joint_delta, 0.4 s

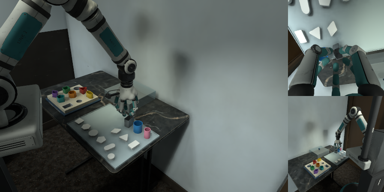R joints -14 33 112 1 35 -31, 537 125 862, 0 0 -100, 71 71 0, 39, tips 0 -27 147, 26 -9 147, 16 22 147, -16 22 147, -26 -9 147. Torso joints 681. Base. Camera 255 -662 1455, 37 77 -51, 91 -41 4

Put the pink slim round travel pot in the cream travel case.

R598540427495535445501t500500500i500500500m500500500r500500501l500500500 B500500500
